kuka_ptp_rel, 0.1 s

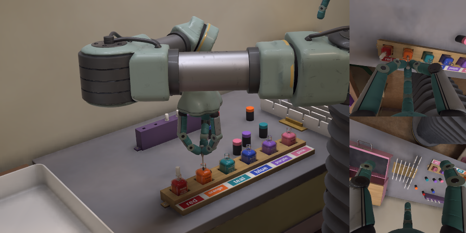R joints 108 32 -80 106 -117 131 121, 433 -129 300, 0 0 -100, 0 100 0, 142, tips 0 -82 147, 71 41 147, -71 41 147. L joints 98 71 -102 131 -123 102 -11, 355 329 101, -1 0 -100, 78 -63 0, 4, tips 0 11 145, 8 -5 145, -8 -4 145. Torso joints 308. Base. Camera -531 749 616, 85 -34 -41, -40 -91 -6

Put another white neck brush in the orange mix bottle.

L: PTP_REL {A1 -1.03, A2 -0.04, A3 -0.25, A4 -0.13, A5 -0.62, A6 -0.95, A7 0.45}
L: GRIP(0.0)
